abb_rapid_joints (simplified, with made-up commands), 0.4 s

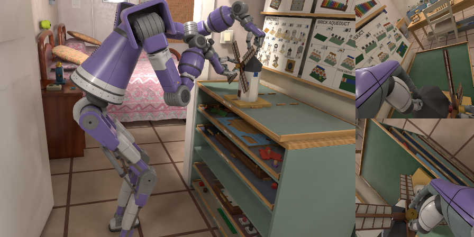R joints 49 -2 -37 125 150 104 15, 530 -64 1000, 100 -3 -1, -2 -26 -97, 19, tips 11 30 124, 25 64 125, 6 62 125, -10 42 59. L joints 107 7 -50 68 63 -83 0, 617 -65 1071, 0 0 -100, -63 78 0, 6, tips 15 -31 124, 16 -58 126, 7 -45 62, -10 -43 56. Torso joints 408. Base. Camera -168 -1327 1235, 29 89 -35, 96 -29 5
T_ROB_R: MoveAbsJ [49.3,-2.1,-37.1,125.3,150.5,104.1,15.4], v10, fine, tool0;
T_ROB_R: g_MoveTo 18.5;
T_ROB_R: Set_thumb [11.2,29.5,124.2];
T_ROB_R: Set_index [24.6,64.2,125.4];
T_ROB_R: Set_middle [5.8,61.8,124.9];
T_ROB_R: Set_ring [-9.9,41.5,58.6];
T_ROB_L: MoveAbsJ [107.4,6.6,-49.9,68.5,62.9,-83.3,-0.4], v10, fine, tool0;
T_ROB_L: g_MoveTo 5.5;
T_ROB_L: Set_thumb [15.3,-31.1,124.0];
T_ROB_L: Set_index [15.6,-58.3,126.4];
T_ROB_L: Set_middle [6.5,-45.0,62.3];
T_ROB_L: Set_ring [-9.9,-42.6,55.7];
Set_torso [408.1];
Set_base [0.0,0.0,0.0];

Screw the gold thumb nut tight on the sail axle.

T_ROB_R: MoveAbsJ [46.3,0.9,-40.3,132.0,149.7,106.4,14.2], v80, fine, tool0;
T_ROB_R: g_MoveTo 29.1;
T_ROB_R: Set_thumb [12.0,23.1,124.2];
T_ROB_R: Set_index [24.6,71.2,125.3];
T_ROB_R: Set_middle [5.8,69.5,124.9];
T_ROB_R: Set_ring [-9.9,41.5,59.6];
T_ROB_L: MoveAbsJ [108.4,6.4,-49.7,68.1,63.3,-84.1,-0.4], v20, fine, tool0;
T_ROB_L: g_MoveTo 13.2;
T_ROB_L: Set_thumb [15.2,-24.7,124.1];
T_ROB_L: Set_index [14.6,-65.3,125.5];
T_ROB_L: Set_middle [6.5,-45.0,64.3];
T_ROB_L: Set_ring [-9.9,-41.6,57.7];
Set_base [0.2,-0.2,0.0];
